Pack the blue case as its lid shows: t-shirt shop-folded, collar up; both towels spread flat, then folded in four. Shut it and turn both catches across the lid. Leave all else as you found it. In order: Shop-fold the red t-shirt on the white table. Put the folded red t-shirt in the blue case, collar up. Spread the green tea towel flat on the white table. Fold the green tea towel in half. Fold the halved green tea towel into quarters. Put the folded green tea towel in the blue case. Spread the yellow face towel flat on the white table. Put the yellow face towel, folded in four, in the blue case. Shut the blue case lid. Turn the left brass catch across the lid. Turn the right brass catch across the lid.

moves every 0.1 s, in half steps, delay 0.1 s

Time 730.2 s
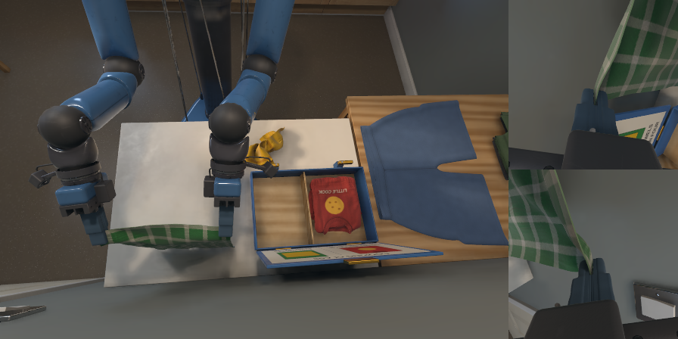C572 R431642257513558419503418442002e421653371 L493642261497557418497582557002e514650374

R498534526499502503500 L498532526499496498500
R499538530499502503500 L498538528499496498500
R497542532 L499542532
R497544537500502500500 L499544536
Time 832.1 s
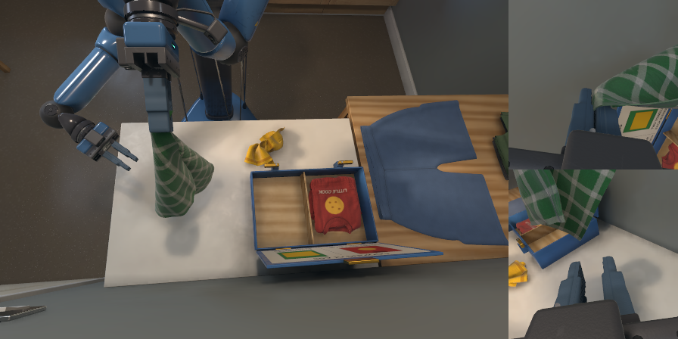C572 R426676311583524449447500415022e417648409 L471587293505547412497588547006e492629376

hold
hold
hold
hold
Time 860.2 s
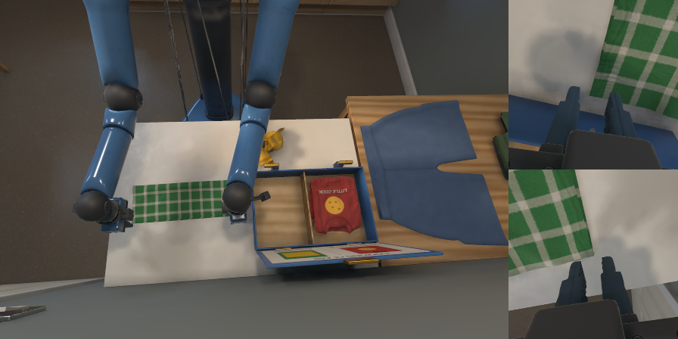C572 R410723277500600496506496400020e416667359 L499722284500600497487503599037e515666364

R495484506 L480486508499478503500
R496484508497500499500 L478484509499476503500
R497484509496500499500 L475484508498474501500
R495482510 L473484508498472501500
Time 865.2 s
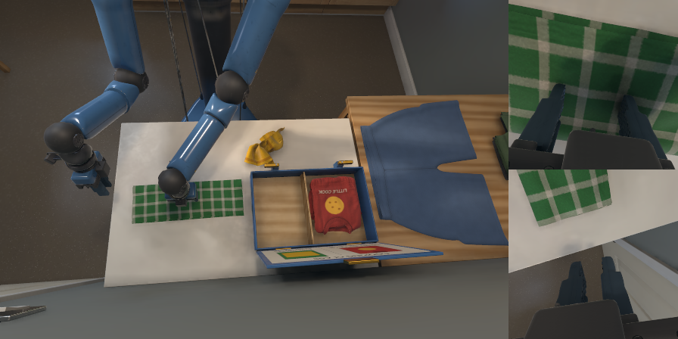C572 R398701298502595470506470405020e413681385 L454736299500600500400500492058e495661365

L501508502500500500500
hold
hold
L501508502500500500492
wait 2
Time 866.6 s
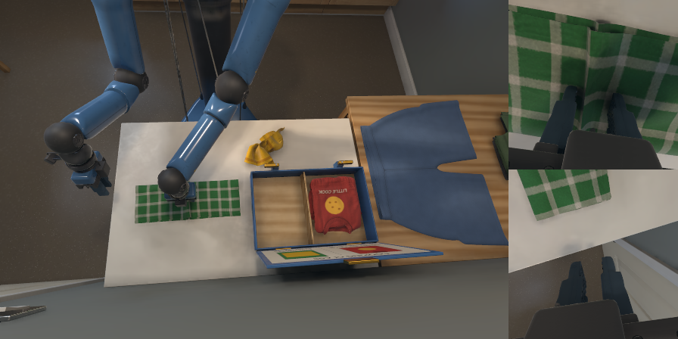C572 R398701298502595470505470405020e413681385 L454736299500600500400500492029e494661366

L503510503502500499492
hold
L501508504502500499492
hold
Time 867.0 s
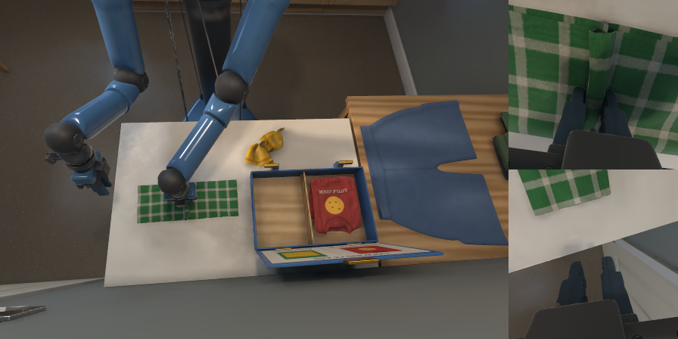C572 R398701298502595470505470405020e413681385 L454736299500600500400500492015e494660365

L501510504500500500494
hold
hold
hold
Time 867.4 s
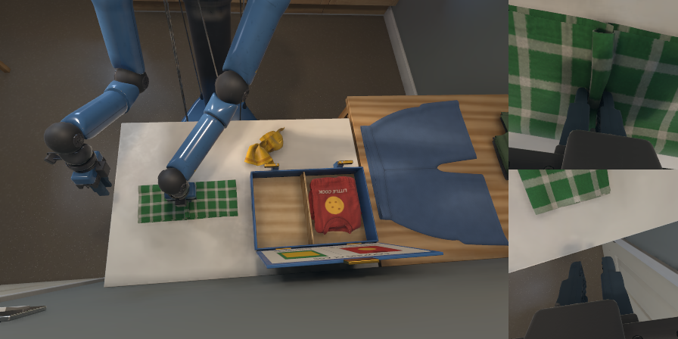C572 R398701298502595470506470405020e413681385 L454736299500600500400500492013e494661366

L503508501502500499495
hold
L501510504
hold
hold
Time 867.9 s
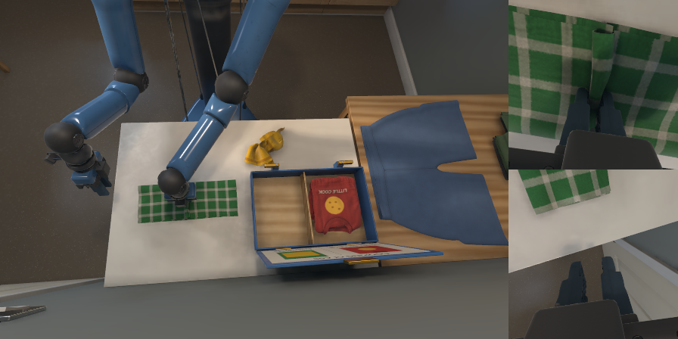C572 R398701298502595470505470405020e413681385 L454736299500600500400500492013e494660365

hold
L501508504
hold
hold
L501510504
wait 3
L501502504501500502500
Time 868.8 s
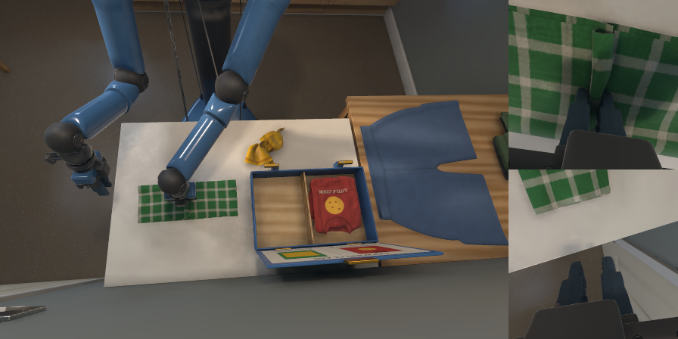C572 R398701298502595470506470405020e413681385 L454736299500600500400500492013e494661365

L501492504501500504500
L501482502501500504500
L500474500499500504500
L500470500500502506500
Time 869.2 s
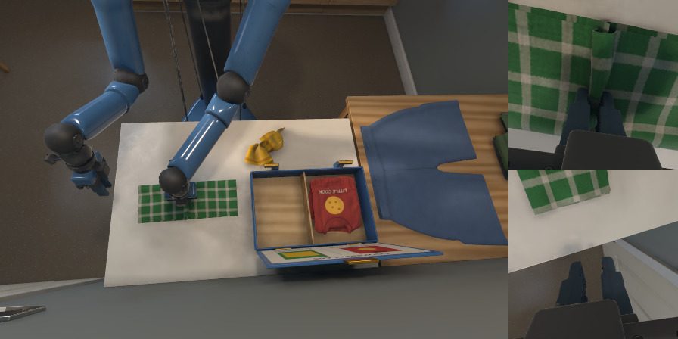C572 R398701298502595470505470405020e413681385 L454733299497600500400497492013e496662367

L502468499500502506500
L502464499500500508500
L500460500500500508500
L500456500499502509500
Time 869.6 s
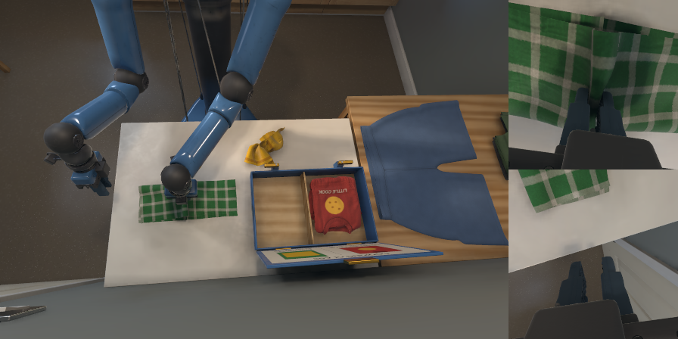C572 R398701298502595470505470405020e413681385 L454726299492600500401492493013e498664368

L501454502499502509500
L501452502500500513500
L500450500500498515500
L499448498499498517500
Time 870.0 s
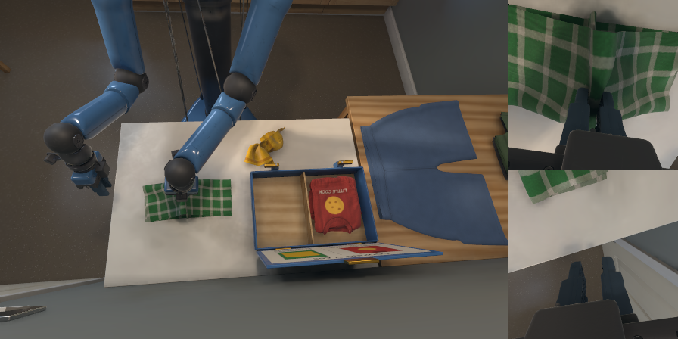C572 R398701298502595470505470405020e413681385 L454715299483599499402483494013e500666370

L499446498500498519500
L500444500500498519500
L502442499498498520500
L502444499498498520500
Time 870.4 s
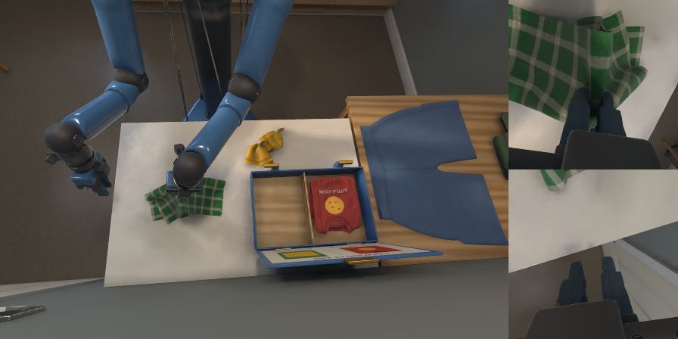C572 R398701298502595470505470405020e413681385 L454703299470595498405470492013e504668370

L502444499500498519500
L504446499500498519500
L505448496497494518500
L507450496497488518500
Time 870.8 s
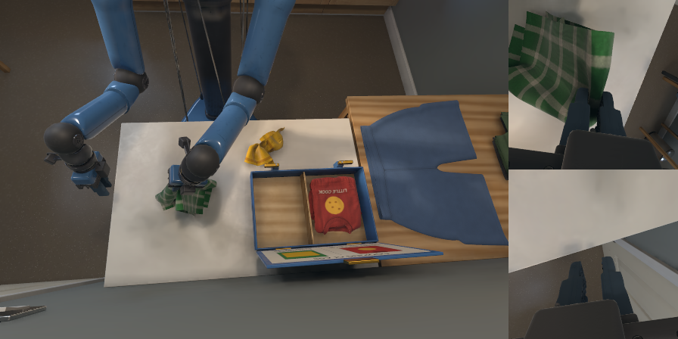C572 R398701298502595470505470405020e413681385 L455691298456590496411456491013e507668370

L511452495497482516500
L517454493496480514500
L519458494496482514500
L521462493498484513500
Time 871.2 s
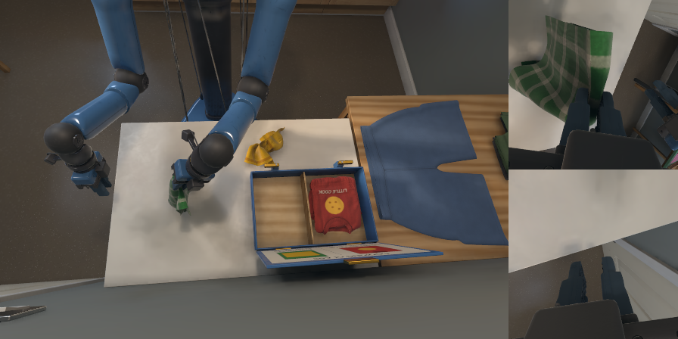C572 R398701298502595470505470405020e413681385 L458680297447584487418446481013e510670371

L520464492497484511500
L520466492497484511500
L519470494497486509500
L517474495497488509500
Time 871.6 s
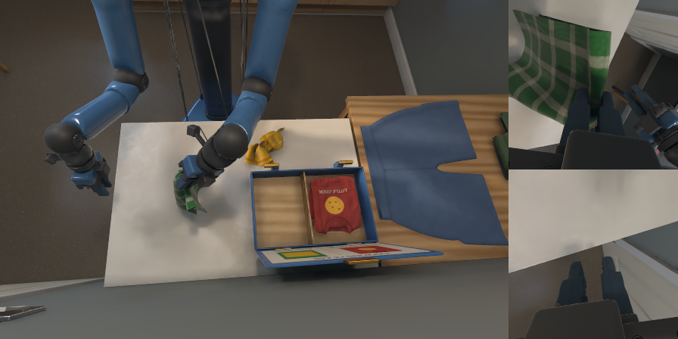C572 R398701298502595470505470405020e413681385 L462673295442579478426438473013e514671372

L517476495499490509500
L515480495500490506500
L511484496499492504500
L508490498499496503500
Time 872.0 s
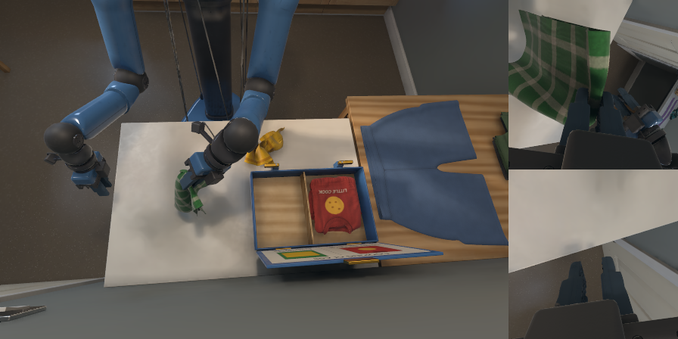C572 R398701298502595470505470405020e413681385 L466668294440575473432434468013e516672372

hold
hold
hold
hold
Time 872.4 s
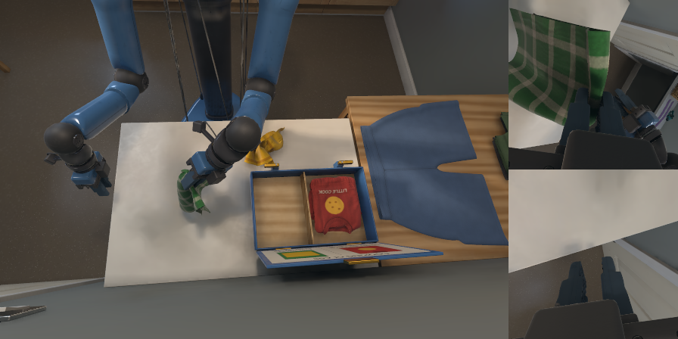C572 R398701298502595470505470405020e413681385 L466667294440574472433433468013e516672372

hold
hold
hold
hold
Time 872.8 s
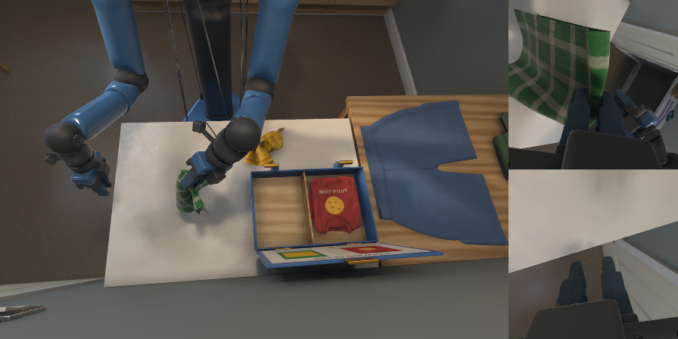C572 R398701298502595470505470405020e413681385 L466667294440575472433433468013e516672372

hold
hold
hold
hold
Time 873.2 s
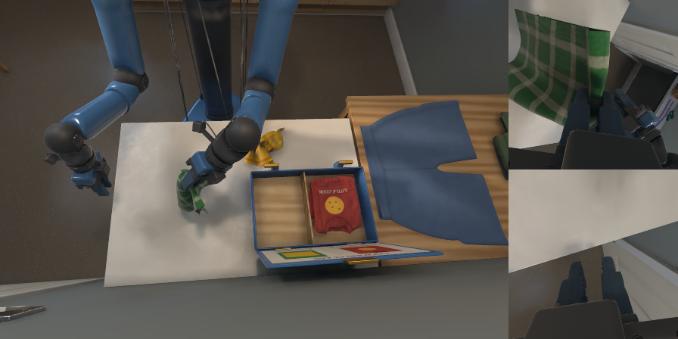C572 R398701298502595470505470405020e413681385 L466667294440575472433433468013e516672372

hold
hold
hold
hold
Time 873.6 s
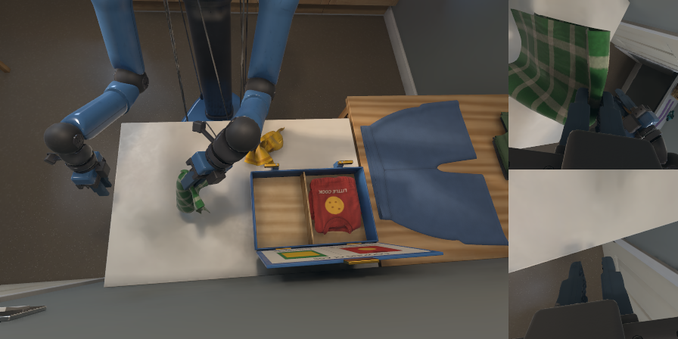C572 R398701298502595470505470405020e413681385 L466667294440575472433433468013e516672372

hold
hold
hold
hold
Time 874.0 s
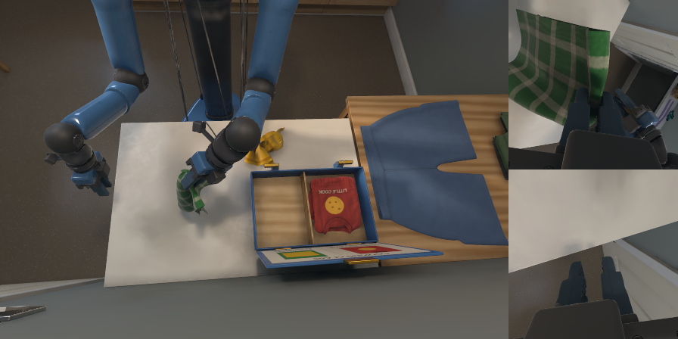C572 R398701298502595470505470405020e413681385 L466667294440575472433433468013e516672372

R506500513
R513502527
R517504541
R521504548502500499500
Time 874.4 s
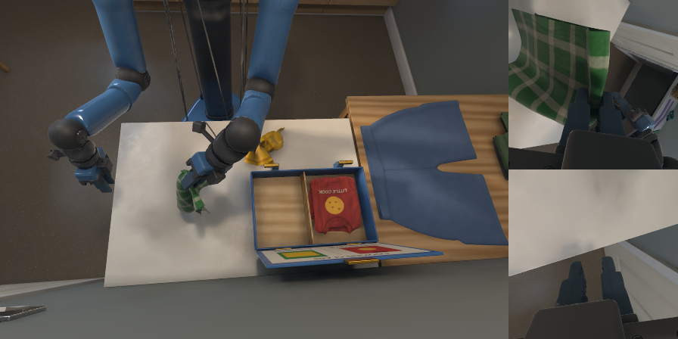C572 R400702301502595470506470405020e414682388 L466667294440575472433433468013e516672372

R526506557504500501500
R528508563
R529510566502500499500
R530508570504500499500
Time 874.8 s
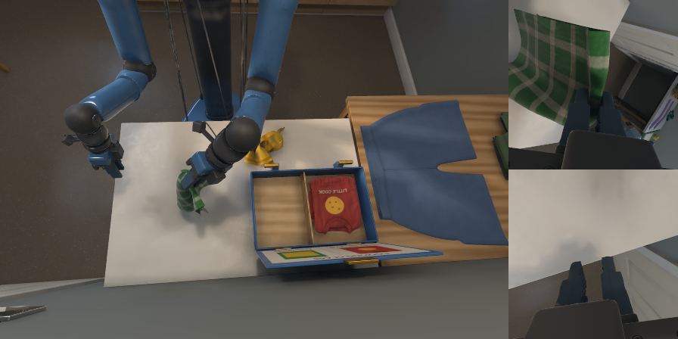C572 R406703314501596471506471404020e417685399 L466667294440575472433433468013e516672372

R530508568
R528508564504500501500
R527508559
R522506552
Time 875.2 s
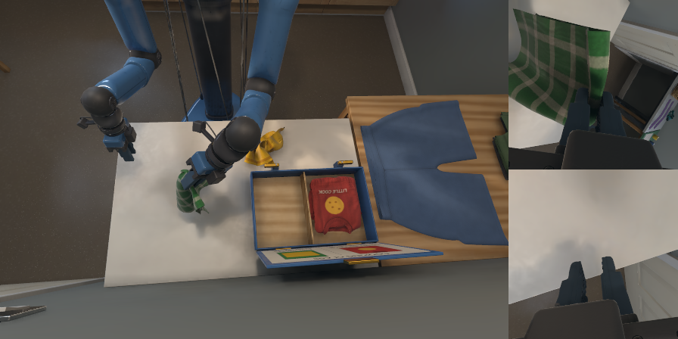C572 R412705329501597474505474404020e419686413 L466667294440575472433433468013e516672372

R519506542502498499500
R514504531
R507502517502500499500
hold
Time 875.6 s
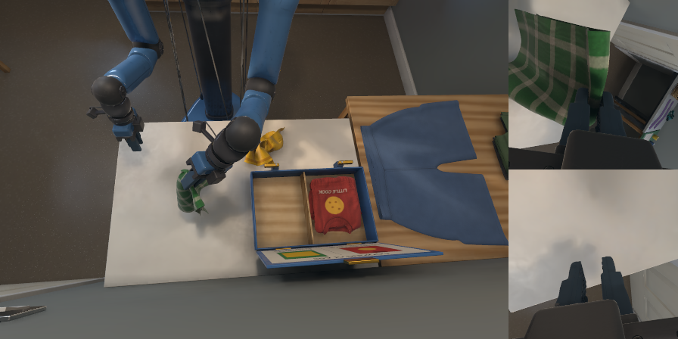C572 R416706337501597475506475403020e420685423 L466667294440574472433433468013e516672372

hold
hold
hold
hold
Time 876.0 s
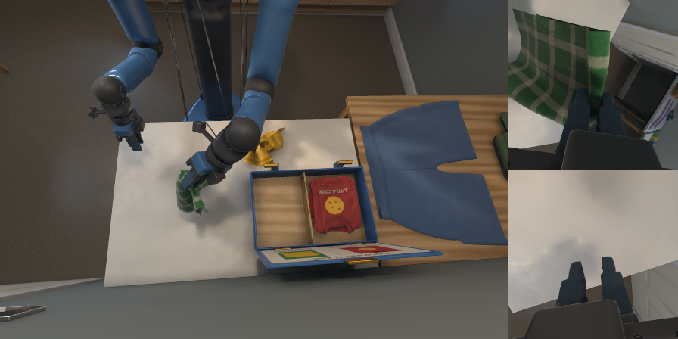C572 R416706337501597475506475403020e420685423 L466667294440575472433433468013e516672372

hold
hold
hold
hold
hold
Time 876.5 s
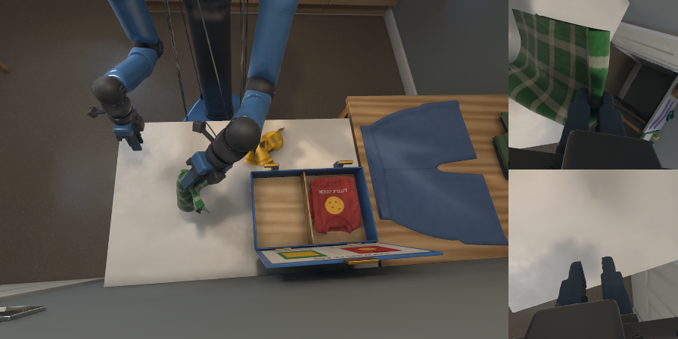C572 R416706337501597475506475403020e420685423 L466667294440575472433433468013e516672372

hold
hold
hold
hold
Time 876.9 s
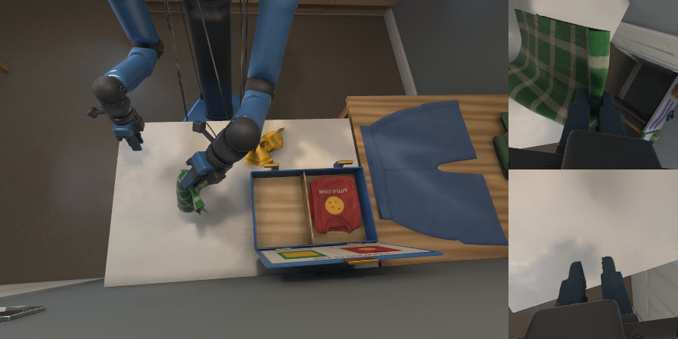C572 R416706337501597475506475403020e420685423 L466667294440575472433433468013e516672372

hold
hold
R500496500 L500496500
R500488500e500488500 L500488500e500488500
R500474500e500472500 L500474500e501474502
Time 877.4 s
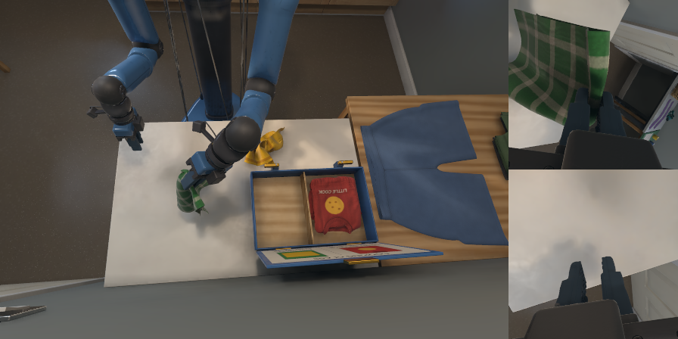C572 R416706337501597475506475403020e420685423 L466667294440575472433433468013e516672372

R501462502e500462500 L500462500e501462502
R501452502e499460496 L501454502e499458498
R501450502e500460494 L501450502e499458496
R500456500e499460496 L500454500e499460498
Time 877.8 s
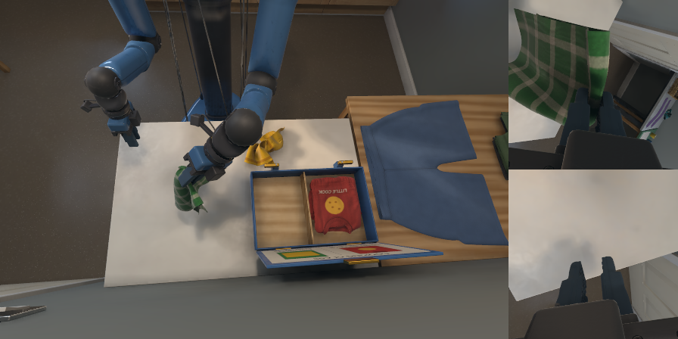C572 R416696337501597475506475403020e420678423 L466658294440574472433433468013e516664372

R500462500e500460500 L500460500e500460500
R500462500e500460500 L500460500e501460502
R500460500e500460500 L501460502e501460502
R500458500e499460498 L501460502e501460502
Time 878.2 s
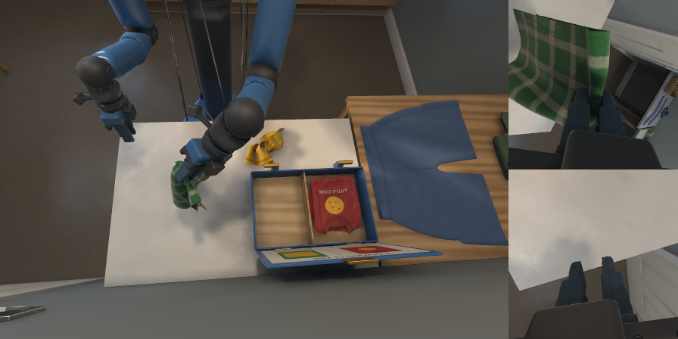C572 R416687337501597475506475403020e420670422 L466649294440575472433433468013e516655371

R501460502e500460500 L498460501e501460502
R501462502e501460502 L500460500e501460502
R500460500e500460500 L500460500e501460502
R500458500e499460498 L500458500e500460500
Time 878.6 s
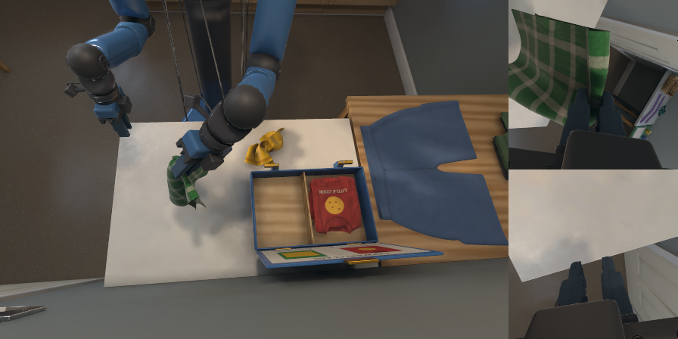C572 R416679337501597475506475403020e420661422 L466640294440574472433433468013e516646371

R500460500e500460500 L500460500e500460500
R500464500e501460502 L500464500e501462502
R498470501e500460506 L501470502e502464506
R498482501e500470506 L501480502e502474508
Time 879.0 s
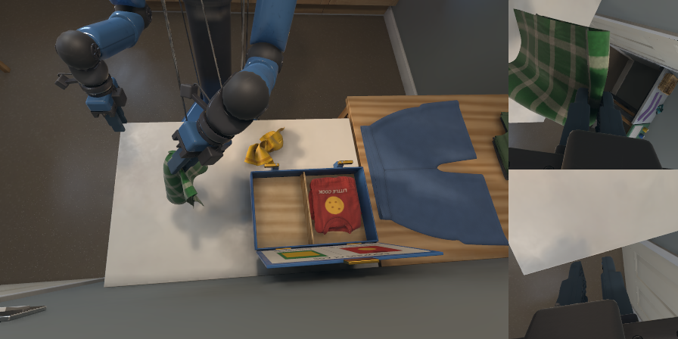C572 R416670337501597475506475403020e420652422 L466631294440574472433433468013e516638371

hold
hold
R502498499
L499498498
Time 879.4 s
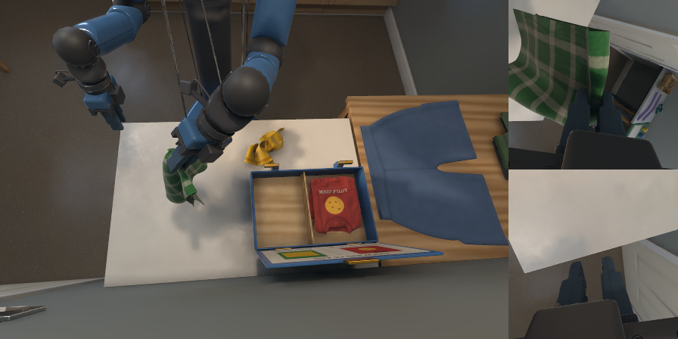C572 R416669337501597475506475403020e420648423 L466630294440575472433433468013e516635372

hold
hold
hold
R501500497501502496504
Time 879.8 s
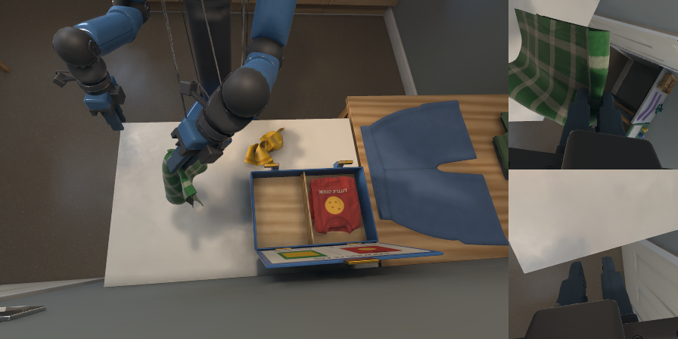C572 R416669337501597475506475403020e420648423 L466630294440575472433433468013e516634372

R503504495499502490500
R503508491498502486500
R503508491497504484500
R505508488495504483500
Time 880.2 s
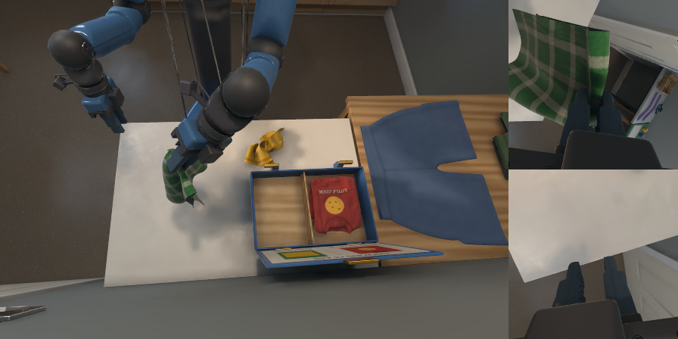C572 R417670336509596474502474403024e421648423 L466630294440575472433433468013e516634372

R507510487496504480500
R507512487495504478500
R508512485495506476500
R509512482494506475500
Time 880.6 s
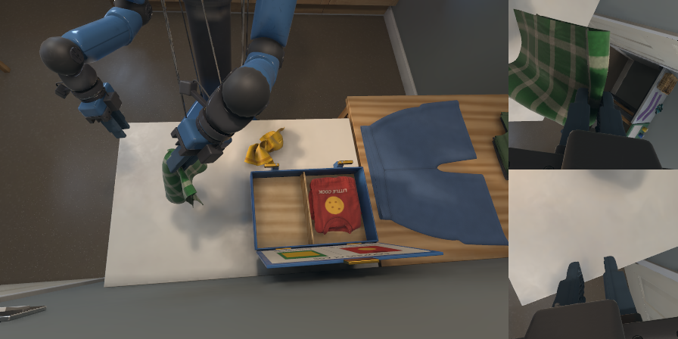C572 R418673333523593470495471405024e421648423 L466630294440575472433433468013e516634372

R509512481494506473500
R509512481495506470500
R511512480494506468500
R512514477492506469500
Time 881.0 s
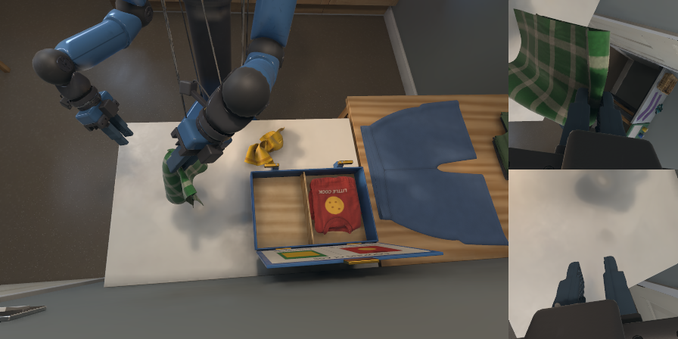C572 R420676329541585465484469406024e422648421 L466630294440575472433433468013e516634372

R512516477494506468500
R512514477494508466500
R511512476494508466500
R511512476492508467500
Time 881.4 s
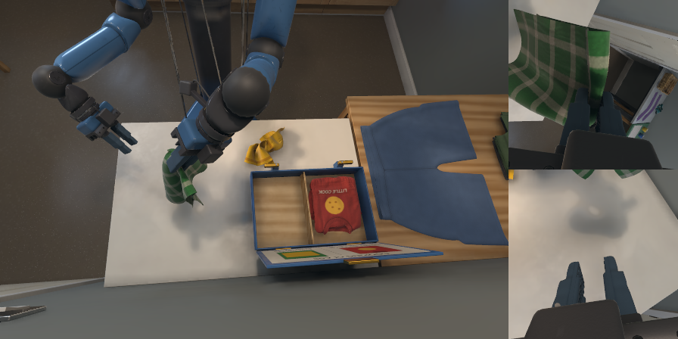C572 R423679323558570459471471409024e422648420 L466630294440575472433433468013e516634372

R511512476492508467500
R514512477494506466500
R514510477494506466500
R518510476494508466500
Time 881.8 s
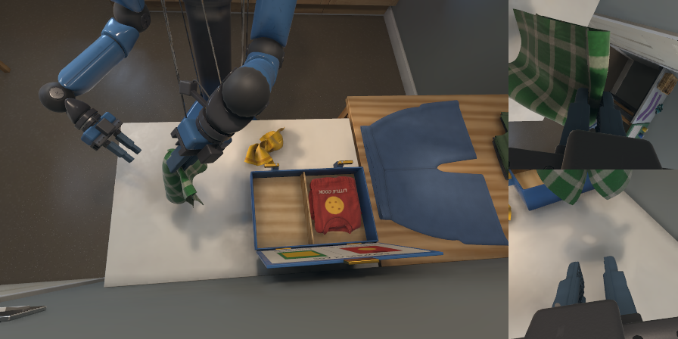C572 R425682318572551452459475412024e421648417 L466630294440575472433433468013e516634372

R520510477494508466500
R523510478494508468500
R525508480493506471500
R528508481493506471500
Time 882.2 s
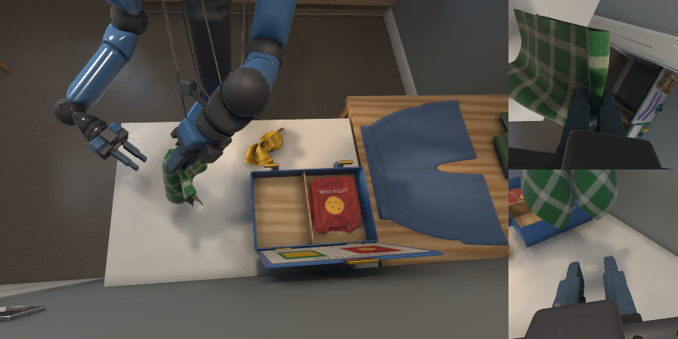C572 R430684313579529446449483416024e420648414 L466630294440575472433433468013e516634372

R526508482495506472500
R524506482496506474500
R524506482495506476500
R524506484495506478500
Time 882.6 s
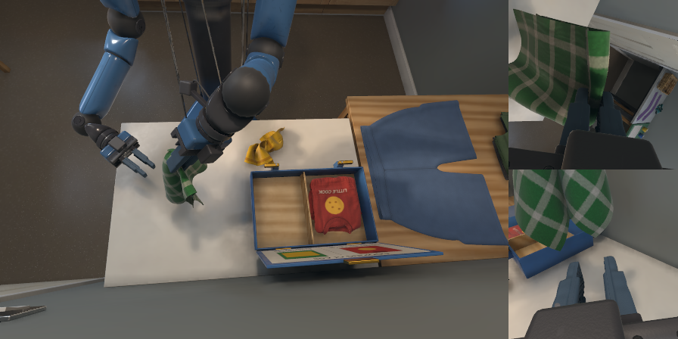C572 R436686308581510442442491419024e418648410 L466630294440575472433433468013e516634372

R521504487495504478500
R519504488496504480500
R518504490497504484500
R514504491498502488500
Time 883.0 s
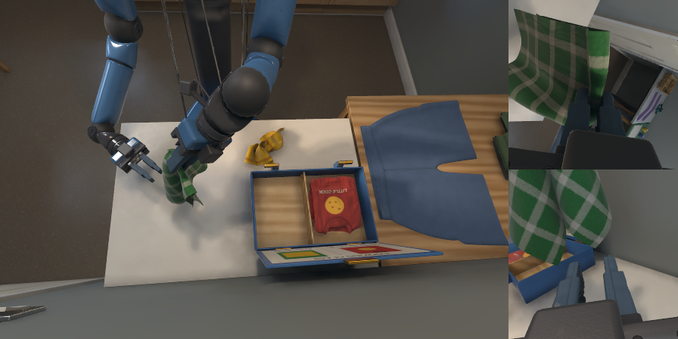C572 R440687305579495439439497421024e417648406 L466630294440575472433433468013e516634372

R510504493497502490500
R507502496498502494500
hold
hold
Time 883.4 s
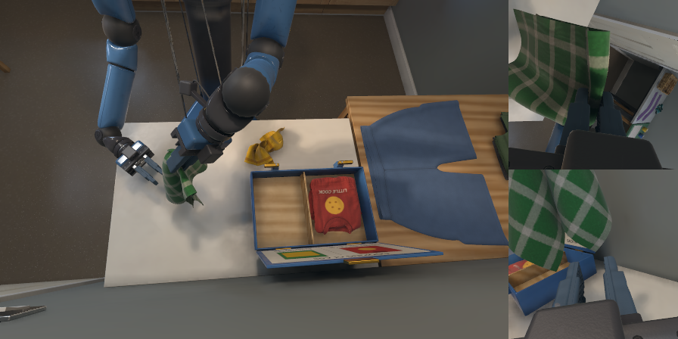C572 R442688304578490438437500422024e416648403 L466630294440575472433433468013e516634372

hold
hold
hold
R502498499
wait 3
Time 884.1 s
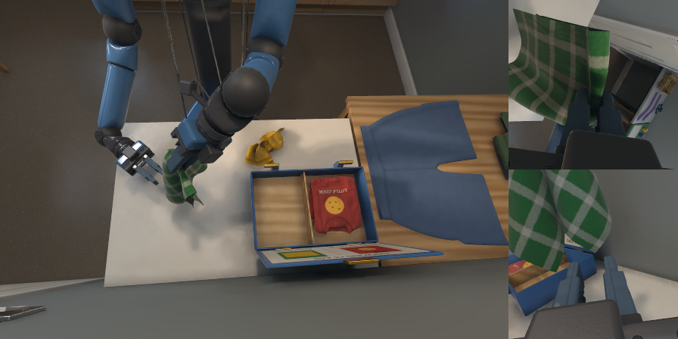C572 R443687304578490438437500422024e416648403 L466630294440575472433433468013e516634372

R502502499499500498506 L499494503500496500500
R504504499 L499488504500494500500
R504504499497498499500 L499482504498492501500
R504504499497498499500 L499480504498488501500
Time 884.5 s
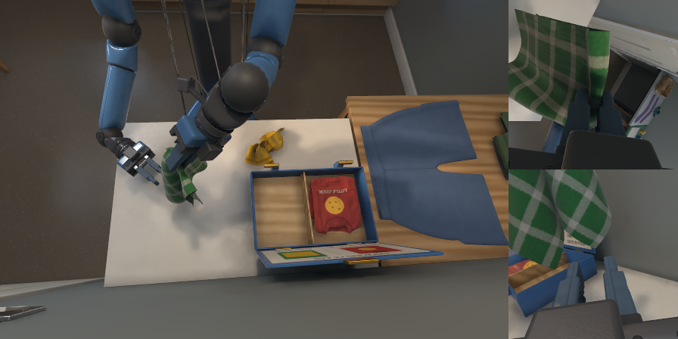C572 R443688303578489438438500422024e416648402 L466628294440574470434433466013e516635372

R505506496499500496500 L500478506500486500500
R507506496499500496500 L500476508500486500500
R509504495497498497500 L498478507500486500500
R509504495 L498480507500484500500
